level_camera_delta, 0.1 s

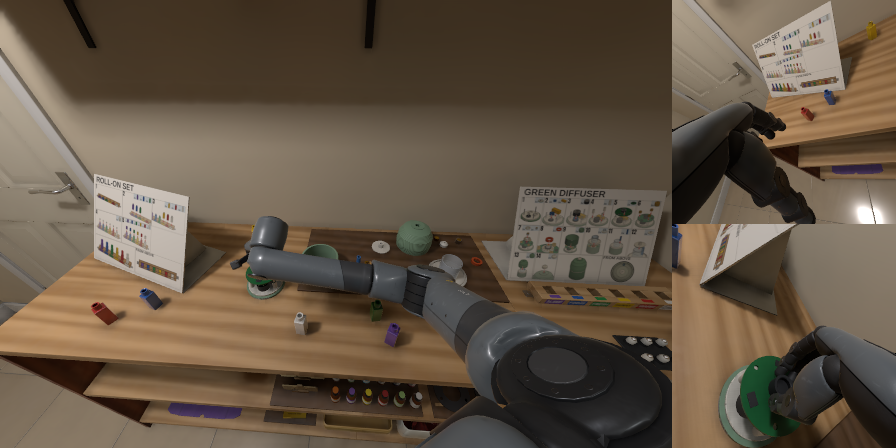R -225 531 463, 0 100 1, -63 0 78, 21, tips 17 28 123, 25 65 124, 6 66 125, -13 42 57. L -548 320 72, -1 100 -1, 43 -1 -90, 96, tips 17 13 122, 29 -106 123, 6 -107 125, -18 -107 121. Base. Head -25 38. Camera 611, 0 62 79, 100 0 0

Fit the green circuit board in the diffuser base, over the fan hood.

R500507500500500501485t501519495i499490497m500489496r500499501 L500500500 B500500500 E501500
